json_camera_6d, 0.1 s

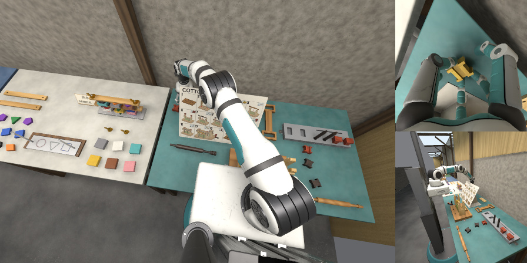R -76 -216 1096, 0 43 90, 92 36 -17, 39, tips 0 -25 147, 51 -17 146, 16 23 147, -16 23 147, -50 -16 147. Base. Camera 1723, 0 -43 -90
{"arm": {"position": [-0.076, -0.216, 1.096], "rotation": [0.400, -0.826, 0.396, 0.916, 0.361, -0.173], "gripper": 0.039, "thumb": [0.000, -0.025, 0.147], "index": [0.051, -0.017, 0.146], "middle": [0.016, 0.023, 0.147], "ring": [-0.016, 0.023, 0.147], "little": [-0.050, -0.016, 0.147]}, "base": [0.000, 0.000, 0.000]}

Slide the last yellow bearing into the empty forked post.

{"arm": {"position": [-0.077, -0.227, 1.070], "rotation": [0.400, -0.826, 0.397, 0.916, 0.361, -0.174], "gripper": 0.024, "thumb": [0.000, -0.017, 0.144], "index": [0.051, -0.017, 0.146], "middle": [0.013, 0.016, 0.144], "ring": [-0.013, 0.016, 0.145], "little": [-0.050, -0.016, 0.147]}, "base": [0.000, 0.000, 0.000]}
